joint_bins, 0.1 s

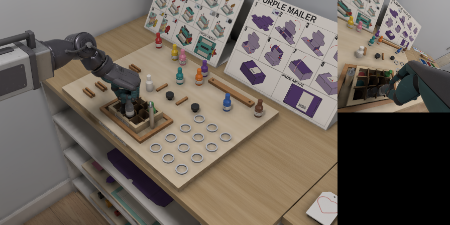R joints -20 82 26 -26 -56 47, 625 147 119, -3 -1 -100, 95 -31 -3, 0, tips 21 35 123, 21 60 122, 5 29 74, -9 31 82, -18 33 72. Torso joints 696. Base. Camera 372 -724 868, 30 68 -67, 91 -42 -3

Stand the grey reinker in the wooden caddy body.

128 125 129 127 131 130 0 128 128 128 128 128 128 128 128 128 128 128 128 128 128 128 128 128 128 128
